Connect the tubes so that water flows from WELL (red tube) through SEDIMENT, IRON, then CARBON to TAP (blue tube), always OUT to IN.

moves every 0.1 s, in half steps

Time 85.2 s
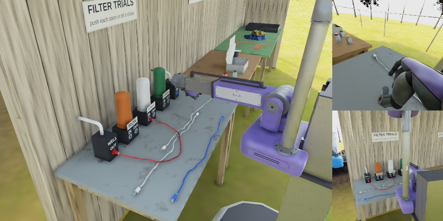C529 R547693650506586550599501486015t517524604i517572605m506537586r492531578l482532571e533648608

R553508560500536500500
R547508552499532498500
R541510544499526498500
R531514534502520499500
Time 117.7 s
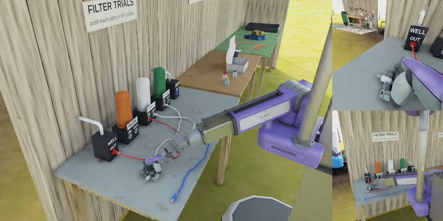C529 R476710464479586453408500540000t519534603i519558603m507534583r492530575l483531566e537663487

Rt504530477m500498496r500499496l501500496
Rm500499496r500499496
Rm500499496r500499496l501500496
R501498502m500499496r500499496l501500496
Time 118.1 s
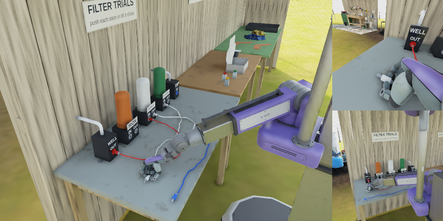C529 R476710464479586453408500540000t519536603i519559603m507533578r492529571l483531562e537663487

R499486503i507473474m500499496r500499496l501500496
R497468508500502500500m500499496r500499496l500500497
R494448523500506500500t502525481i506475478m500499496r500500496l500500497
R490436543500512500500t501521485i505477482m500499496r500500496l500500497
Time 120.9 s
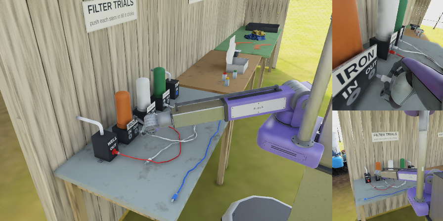C529 R465701544456588518538500593000t518536604i520560604m507531568r493528562l483531554e505654510

R488500506498502496500
R479500508498502496500m500501501r499501500l500500502
R482500509
R486498507
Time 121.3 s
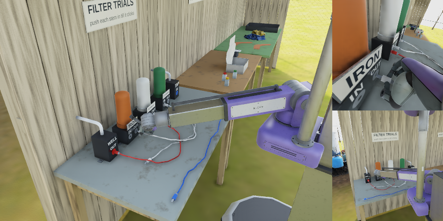C529 R462702545458589518539500592000t518535604i520560604m507532569r492529563l483531556e501654511

R489498505500502500500
R491498505
R490498503500504500500t502515491i503482487l501500501
R488500504t503518488i504480484
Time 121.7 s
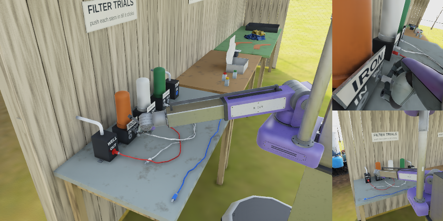C529 R461702546458589518540500592000t518536604i520560604m507532570r492529563l483531556e498655512

R482500505500504500500t504521486i505477481
R479502506498504501500t504524484i506476479
R477502507498506501500t504527481i507474477
R475502508500504500500t505529477i508473474
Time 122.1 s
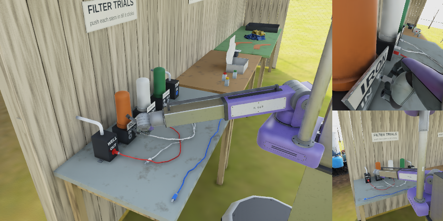C529 R459702547459589519544501590000t517536603i519559603m507532570r492529563l483531556e495655512

R471502508500504500500
R471504508500504500500
Rt508527479
hold
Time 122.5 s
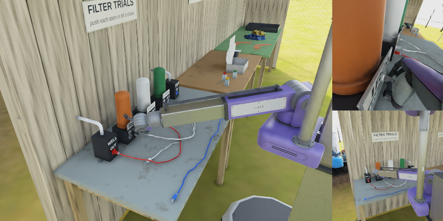C529 R457702547459589521547500588000t514538601i519562603m507532570r492529563l483531556e491655512

R485502505499498498500
hold
hold
R493500504499494498500
R502498504499490498500
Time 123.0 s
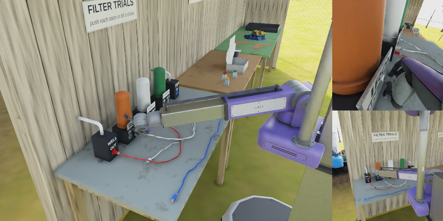C529 R457702547459589521545500589000t514538602i519562603m507532570r492529563l483531556e492655512

R508496503499486498500
R513496503499488498500
hold
hold
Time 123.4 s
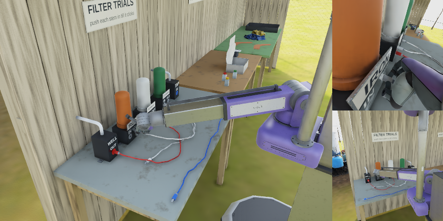C529 R457702547458589518540500592000t516538603i519561603m507532570r492529563l483531556e496655513

hold
R503496501
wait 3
R503498501
hold
hold
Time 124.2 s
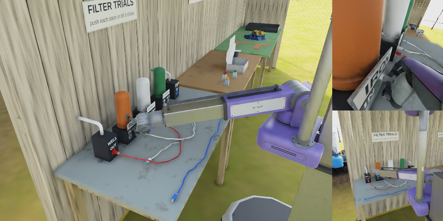C529 R457702547458589518540500592000t516538603i519561603m507532570r492529563l483531556e495655513

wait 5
Rt504523484i506475482r500500499
Rt501510495i502489495r500500499
Rt500499500i500501500r499500500l499500500
Rr499500500l500500499
Ri500501499r500500499l501500500
Rt500499499r501500500l501500500
Rt500497501i499502500
Rt500493501i499505501m500500503r500500503l500499504
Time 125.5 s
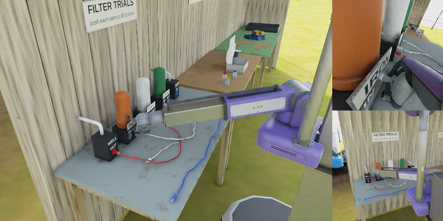C529 R458702547458589518540500592000t516534603i518565603m507532570r493529564l483531556e495655513

Rt501491502i499506502m500499507r499501506l500500505
Rt501494501i499503502m500503510l500501510
R502496499t502498500i500500501m500504510r499502509l500501506
R512482489i500498500m499503509l500501508
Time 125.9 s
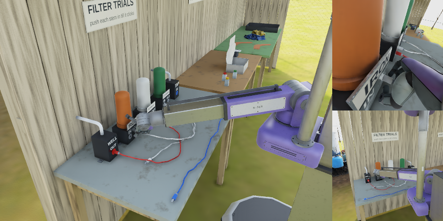C529 R458702547458589518540500592009t517527604i517569605m507535580r492530573l482531564e495655513

R525466474500496500500t500498499i500501500m499501503r500500505l500501506
R538456447501484502500t499496500i499504500m500501503r500501503l500501505
R541458423501470502500m500501503r500501502
R546466405501458502500l500501502
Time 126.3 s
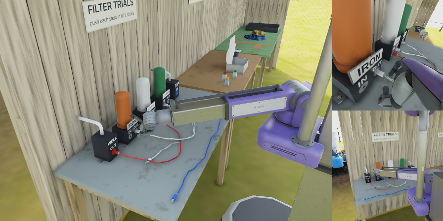C529 R464695536456589513528500596015t517524604i517572605m506536585r491531578l482532569e504649506

R544474397499450503500t500499500i500501500
R548482391499444503500m500500501
R549486385499442503500
R554488381499446503500
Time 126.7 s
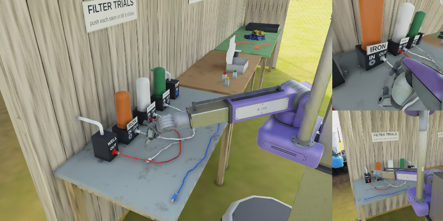C529 R472691514453588496493500600016t517523604i517572605m506536587r491532578l482532570e524646495

R555490378499448503500
R555494378498450501500
R555496380498450501500
R556498382498450501500
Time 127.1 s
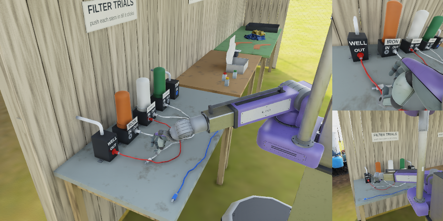C529 R483690490456588481461500592016t517523604i517572605m506536587r491532578l482533570e541645485

R559500382498450501500
R561502381498450501500
R562504379496450502500
R564506378496448502500
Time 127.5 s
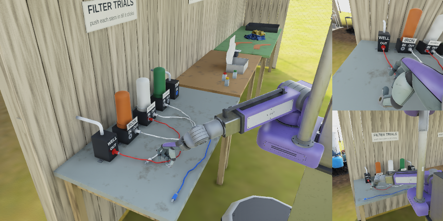C529 R494691467463587468434500575016t517523604i517572605m506536587r491532578l482533570e555645476

R565508381496446502500
R563508390496444502500
R558510399496446500500
R550514414497454499500
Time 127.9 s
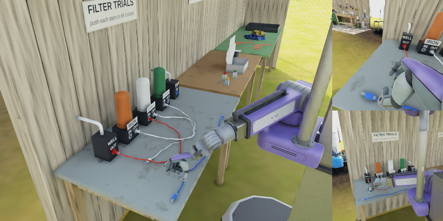C529 R506693446476587456412500547016t517523604i517572605m506536587r491532578l482533570e565647470

R543518426497464499500
R532520448497478499500
R519518468
R509512487
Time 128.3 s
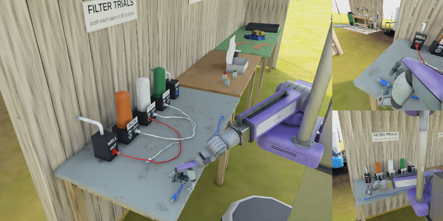C529 R512697436482586453407500536016t517523604i517572605m506536587r491532578l482533570e569650467

R503506496500498500500
R501500502
hold
hold
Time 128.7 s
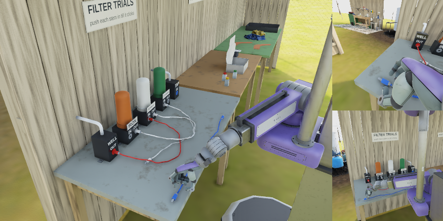C529 R512697436482586453406500535016t517523604i517572605m506536587r491532578l482533570e569651466

R484514504498502501500
R469530505
R466550504
R474558502t500501500i500498500
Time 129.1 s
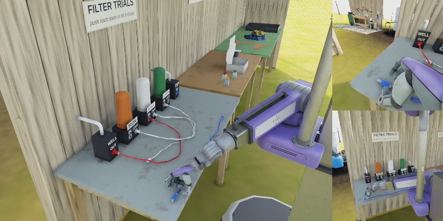C529 R507704436482586452407500536016t517523604i517572605m506536587r491532578l482533570e565655466

R487554502t500503499i500497499r500499499
R496538502t501508498i501491497m500499497r500499496l501499498
R501518502t500501500i500498500m500501500r500499500l500500501
R501506502i500501501m500500501
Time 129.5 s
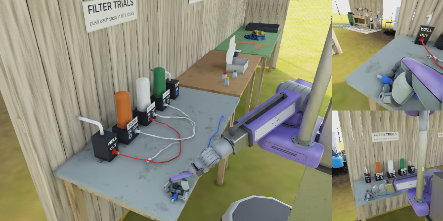C529 R506710436482586452407500536008t517528603i518567604m506536585r491531577l482532569e563662466

R501502502t500496501i499504502r500500501
Rt500500501i500499501m500500501
Rt500503501i500497501
hold
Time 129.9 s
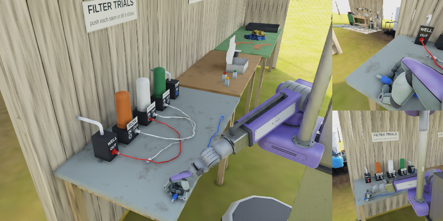C529 R506710436482586452407500536008t518528604i518565604m506536587r491531578l482532570e563662466

Rt499505500i500496500
Ri500496500
Rt499504500i500496500
Ri500496500
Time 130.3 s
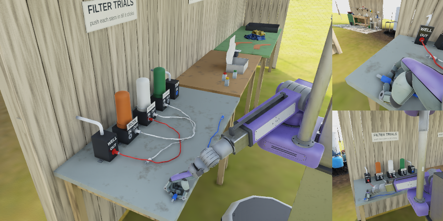C529 R506710436482586452407500536001t518532604i518561604m506536586r491531578l481532570e563662466

Ri501496500
Rt500505498i501494497r500500499l501500500
Rt502518490i504483488m500499496r500499496l501499497
Rt503529481i506475477m500498496l502499496
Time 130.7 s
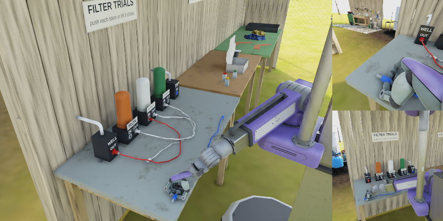C529 R506710436482586452407500536000t519534603i519558603m507535584r492531577l482532569e563662466

Rt503530478i507474474m500498496r500499496
Rt503530478i507474475m500498496r500499496l502500496
Rm500498496r500499496l502500496
Rm500499496r500499496
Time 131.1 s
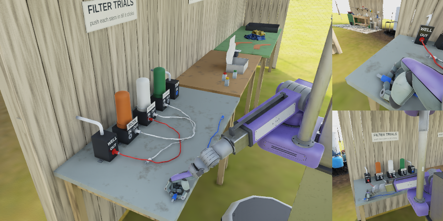C529 R506710436482586452407500536000t519535603i519559603m507533580r492529572l484531563e563662466

Rm500499496r500499496l501499496
Rm500499496r500499496l500499496
R499500503m500499496r500499496
R498488505m500499496r500499496l500500498
R496474513
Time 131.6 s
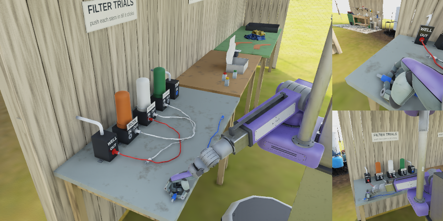C529 R506710436482586452407500536000t518536604i519560603m507532574r492528568l483530559e563661466

R491462531500502500500t504527478i507473476m500500497r500500496l500501498
R485458550t503523482i506476480m500500496r500500496l500500498
R478458572500506500500t502519486i505479484m500499496r500500496l500500497
R475462587500510500500t502515490i504482489m500500496r500500496
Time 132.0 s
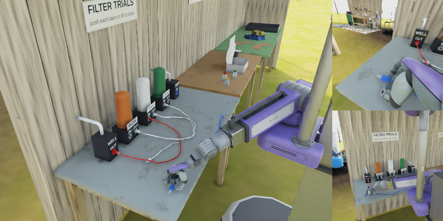C529 R504704443482586453407500537000t518536604i519560603m507532571r492528565l483531556e562656472

R472468599500516500500t501513491i503484490m500500498l500501499
R473474606500520500500m500501500r500501499l501501501
R474478612500526500500t501516489i504481486
R478480615500528500500t502519487i504478483m500501501l501500502
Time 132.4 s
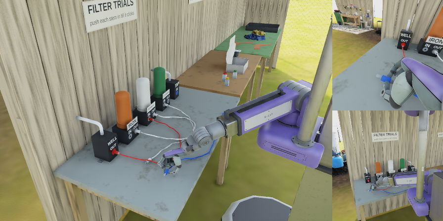C529 R498698464476586455412501548000t518536604i520560604m507532569r492528563l483531555e559651485

R478484616503530501500t503522484i505476480
R482486615503528501500t503525481i506475477
R483488612502528499500t504527478i507473474
R486490613500526500500t504529477i507473473
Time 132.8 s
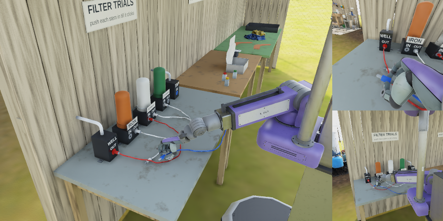C529 R494695486468586460423501563000t518536604i519559604m507532569r492529563l483531556e557649497

R487492612502526499500
R490492613503524501500t504528477
R491492610502524499500
R493494609500524500500
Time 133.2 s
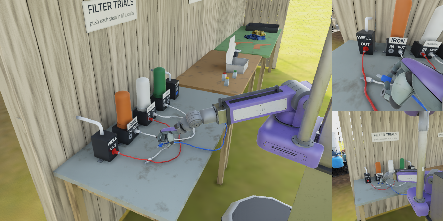C529 R491694507463586466433501574000t518536604i519559604m507532569r492529563l483531556e555648509

R495496610500524500500
R499496608503524501500
R500496610503524501500
R502496609502524499500
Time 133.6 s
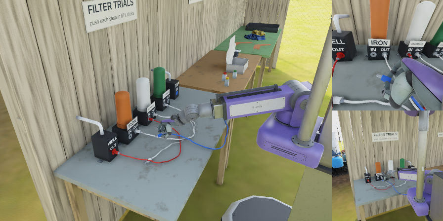C529 R490693528458586472445501584000t518536604i519560604m507532569r492529563l483531556e554647520

R503498608502524499500
R506498609502524499500
R509500610502524499500
R512500611502524499500
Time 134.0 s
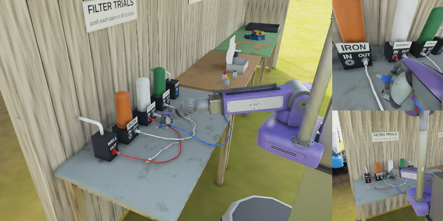C529 R491693549455587479459501591000t518536604i519560604m507532569r492529563l483531556e552647533

R513500610500524500500
R516500611500526500500
R520502613502526499500
R522502614502528499500
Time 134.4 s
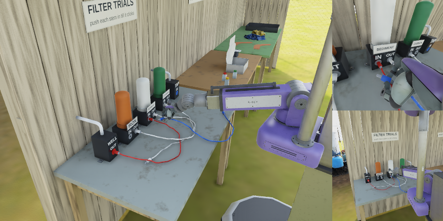C529 R493693567453587485472501596000t518536604i519560604m507532569r492529563l483531556e552647545

R525502615502528499500
R528504616502530499500
R531504619502532499500
R537506620502534499500
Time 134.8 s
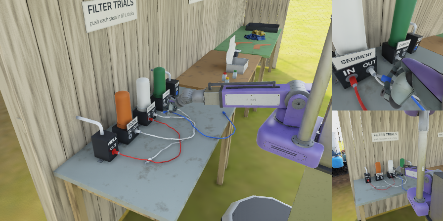C529 R498695592451587496493501600000t518536604i519560604m507532569r492529563l483531556e551648559

R541506625502536499500
R547510627502540499500
R550512629499544498500
R553516626499546498500
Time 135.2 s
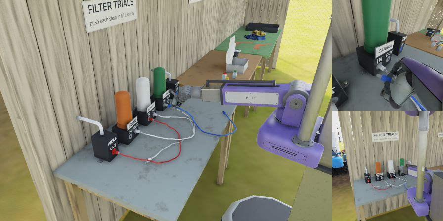C529 R506696617452588508518501598000t518536604i519560604m507532569r492529563l483531556e551650574

R546516611501538497500
R537518591502530499500
R520518566502518499500
R507518546
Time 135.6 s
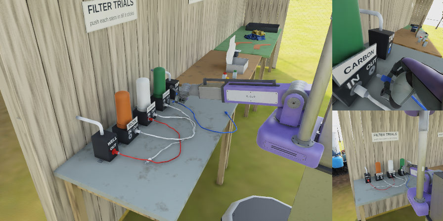C529 R513700635455588517537501593000t518536604i519560604m507532569r492529563l483531556e549653587

R501512524t504526479i507473474
R500504509t503523483i506476479m500500499r499500498l500500499
Rt502519487i505478483m500499498r499499497
Rt501515490i504482487
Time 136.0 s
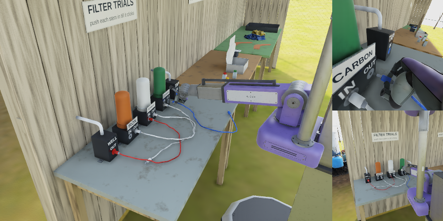C529 R513702638456588518538501592000t519536604i519560604m507532569r492528563l483531555e548655589

Rt501513492i503484489m500500499r500500499
Rm500501501l501500501
hold
R504498498
